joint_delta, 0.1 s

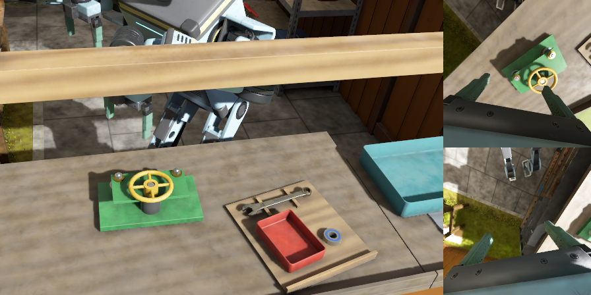R joints 124 28 -59 120 -65 115 -80, 347 -112 1124, 0 0 -100, 0 100 0, 110. L joints 139 45 -92 95 -73 102 -125, 512 248 1094, 1 0 -100, -5 100 0, 110. Torso joints 402. Base. Camera 1189 995 1848, -64 -44 -63, -62 78 10

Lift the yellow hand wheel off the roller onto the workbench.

R501499500500500500501500 L467555488496460482449500 B500500500
